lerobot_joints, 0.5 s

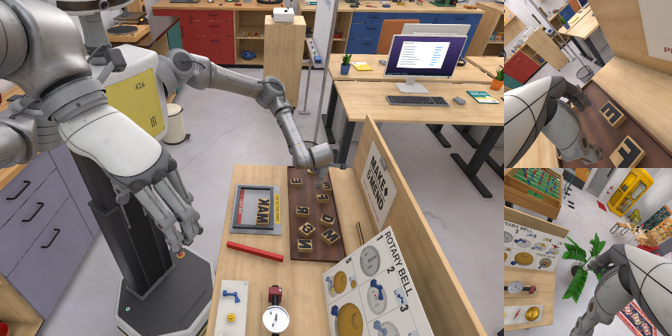R joints 80 75 -32 94 -100 99 -146, 597 -314 1484, 0 0 -100, 100 0 0, 104, tips 9 -10 133, 25 112 135, 7 113 135, -11 113 131. L joints 40 58 -65 89 49 -99 150, 575 505 935, 0 -1 -100, 31 -95 1, 72, tips 11 -7 134, 26 -95 135, 7 -95 135, -11 -43 71. Torso joints 913. Base. Camera 852 -476 1776, -42 66 -62, 84 54 0
{"right_j1.pos": 79.8, "right_j2.pos": 75.3, "right_j3.pos": -32.2, "right_j4.pos": 94.0, "right_j5.pos": -100.2, "right_j6.pos": 99.2, "right_j7.pos": -146.3, "right_grip.pos": 100, "right_thumb_x.pos": 8.8, "right_thumb_y.pos": -10.0, "right_thumb_z.pos": 133.1, "right_index_x.pos": 24.9, "right_index_y.pos": 112.2, "right_index_z.pos": 134.9, "right_middle_x.pos": 6.5, "right_middle_y.pos": 112.7, "right_middle_z.pos": 135.3, "right_ring_x.pos": -11.4, "right_ring_y.pos": 113.1, "right_ring_z.pos": 131.4, "left_j1.pos": 40.4, "left_j2.pos": 58.4, "left_j3.pos": -65.1, "left_j4.pos": 89.3, "left_j5.pos": 49.2, "left_j6.pos": -99.2, "left_j7.pos": 149.8, "left_grip.pos": 70, "left_thumb_x.pos": 11.4, "left_thumb_y.pos": -6.7, "left_thumb_z.pos": 133.9, "left_index_x.pos": 25.8, "left_index_y.pos": -94.9, "left_index_z.pos": 135.1, "left_middle_x.pos": 7.0, "left_middle_y.pos": -95.2, "left_middle_z.pos": 135.2, "left_ring_x.pos": -11.0, "left_ring_y.pos": -43.5, "left_ring_z.pos": 71.3, "t1.pos": 912.7, "forward.pos": 0.0, "left.pos": 0.0, "turn_left.pos": 0.0}

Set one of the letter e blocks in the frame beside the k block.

{"right_j1.pos": 79.7, "right_j2.pos": 75.4, "right_j3.pos": -32.1, "right_j4.pos": 94.1, "right_j5.pos": -100.1, "right_j6.pos": 99.3, "right_j7.pos": -146.2, "right_grip.pos": 100, "right_thumb_x.pos": 8.8, "right_thumb_y.pos": -9.9, "right_thumb_z.pos": 133.1, "right_index_x.pos": 24.9, "right_index_y.pos": 112.2, "right_index_z.pos": 134.9, "right_middle_x.pos": 6.5, "right_middle_y.pos": 112.7, "right_middle_z.pos": 135.4, "right_ring_x.pos": -11.4, "right_ring_y.pos": 113.0, "right_ring_z.pos": 131.4, "left_j1.pos": 43.6, "left_j2.pos": 53.3, "left_j3.pos": -62.9, "left_j4.pos": 73.3, "left_j5.pos": 53.0, "left_j6.pos": -99.9, "left_j7.pos": 150.8, "left_grip.pos": 70, "left_thumb_x.pos": 11.9, "left_thumb_y.pos": -6.7, "left_thumb_z.pos": 133.9, "left_index_x.pos": 25.8, "left_index_y.pos": -94.6, "left_index_z.pos": 135.1, "left_middle_x.pos": 7.0, "left_middle_y.pos": -94.9, "left_middle_z.pos": 135.2, "left_ring_x.pos": -11.0, "left_ring_y.pos": -43.5, "left_ring_z.pos": 71.4, "t1.pos": 912.7, "forward.pos": 0.1, "left.pos": 0.0, "turn_left.pos": 0.0}
